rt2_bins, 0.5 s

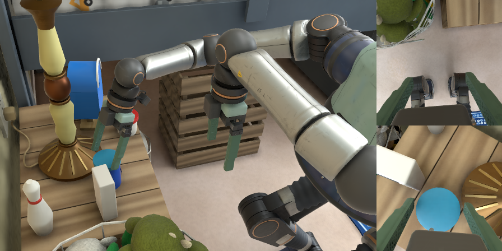R 620 -229 105, 34 16 -93, 42 -91 0, 76. L 410 -25 265, 0 0 -100, 0 -100 0, 80. Camera 684 476 805, -28 -71 -65, -95 32 6

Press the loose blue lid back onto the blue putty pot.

0 130 129 133 128 128 128 115 128 128 128 128 128 128 0
